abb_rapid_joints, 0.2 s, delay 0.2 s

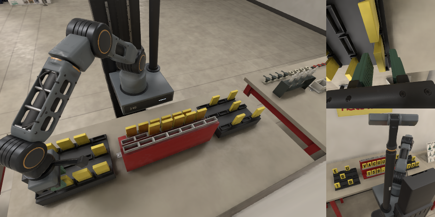R joints 43 42 75 0 63 -131, 467 -374 120, 0 0 -100, 100 -4 0, 32. Torso joints 473. Base. Camera 730 -173 658, -57 32 -76, 42 91 6
MoveAbsJ [42.6,41.7,74.9,0.0,63.1,-130.5], vmax, fine, tool0;
g_MoveTo 32.1;
Set_torso [472.6];
Set_base [0.0,0.0,0.0];

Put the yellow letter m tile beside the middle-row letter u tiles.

MoveAbsJ [42.6,42.6,75.6,0.0,61.5,-130.5], vmax, fine, tool0;
g_MoveTo 14.1;
